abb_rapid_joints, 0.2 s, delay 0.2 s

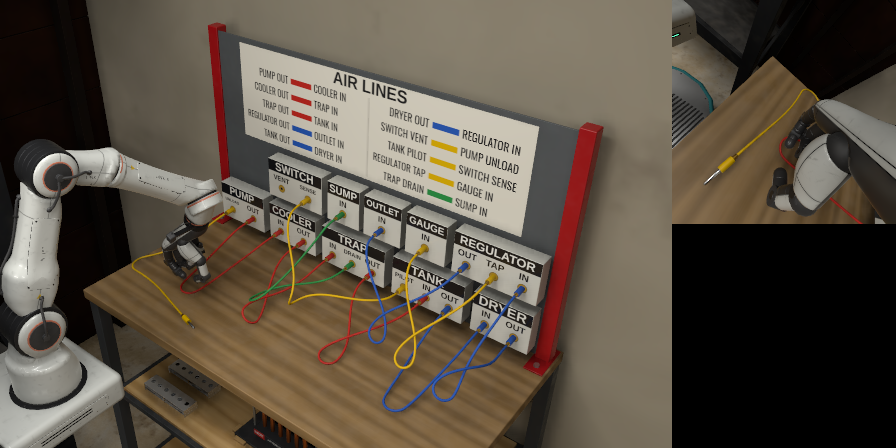R joints 8 11 115 -133 -68 83, 512 6 74, 6 -23 -97, 0 97 -23, 22, tips 24 36 154, 24 97 156, 9 62 105, -14 57 93, -31 55 85. Torso joints 439. Base. Camera -508 -1279 1251, 67 52 -53, 62 -79 0
MoveAbsJ [7.9,11.1,114.6,-132.9,-68.3,83.4], vmax, fine, tool0;
g_MoveTo 22.0;
Set_thumb [23.9,35.9,154.5];
Set_index [23.8,96.9,156.0];
Set_middle [8.8,61.5,105.4];
Set_ring [-13.9,57.2,93.3];
Set_little [-30.6,55.4,84.8];
Set_torso [438.6];
Set_base [0.0,0.0,0.0];

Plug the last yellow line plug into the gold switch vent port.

MoveAbsJ [4.3,18.6,106.3,-139.5,-86.4,82.2], vmax, fine, tool0;
g_MoveTo 22.4;
Set_thumb [23.5,35.6,154.5];
Set_index [23.8,96.9,155.9];
Set_middle [8.8,61.5,104.6];
Set_ring [-13.9,57.3,92.9];
Set_little [-30.3,55.4,84.8];
